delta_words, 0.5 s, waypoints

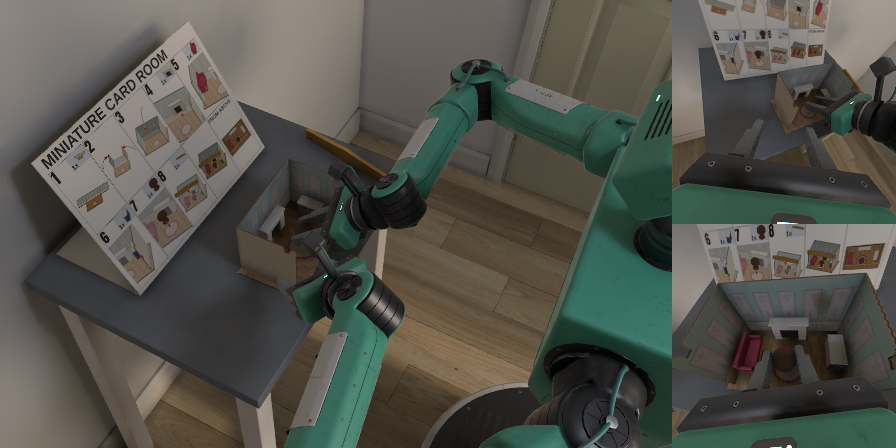R -39 1050 837, -76 62 19, 24 0 97, 32. L -32 945 665, -43 62 66, 83 -2 55, 60. Base. Camera 1103, 1 78 63, 100 -2 0

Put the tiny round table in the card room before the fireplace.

R left 2 down 11 away 2 close 8 L right 0 tipaway 0 B500500500
